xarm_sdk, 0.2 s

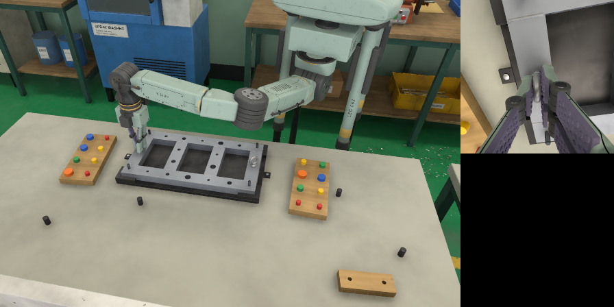R 666 -422 63, 0 0 -100, -13 99 0, 7. Base. Camera 1320 262 806, -67 -35 -66, -47 88 1
arm.set_servo_cartesian([665.6, -422.3, 62.9, -179.8, 0.0, -172.6])
arm.set_gripper_position(52)
base.move(0.0, 0.0, 0.0)

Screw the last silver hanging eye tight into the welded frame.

arm.set_servo_cartesian([664.7, -422.8, 62.9, -179.8, 0.0, -198.4])
arm.set_gripper_position(2)
base.move(-0.1, -0.1, 0.0)
